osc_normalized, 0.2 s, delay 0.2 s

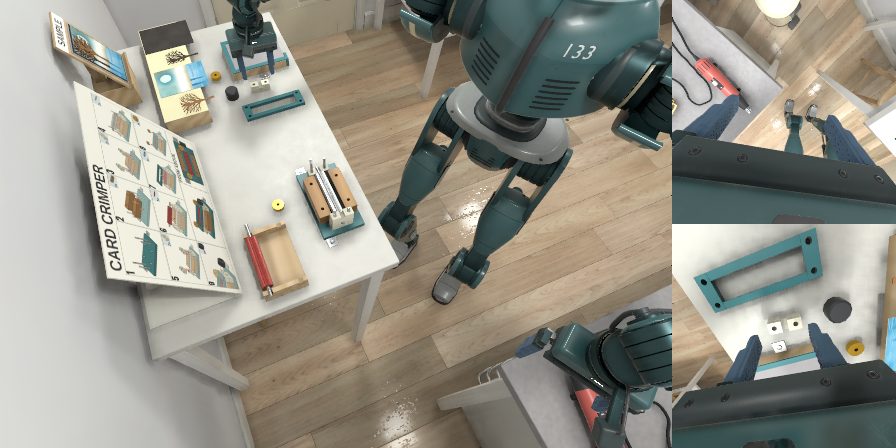R 214 -586 63, 0 -1 -100, 82 -57 0, 61. L 498 299 202, 0 0 -100, 0 -100 0, 110. Base. Camera 761 78 832, -37 -27 -89, -61 79 1

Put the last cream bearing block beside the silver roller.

[0.005, -0.004, -0.114, 0.000, 0.000, 0.000, -0.10, 0.000, 0.000, 0.000, 0.000, 0.000, 0.000, -1.00, 0.000, 0.000, 0.000]
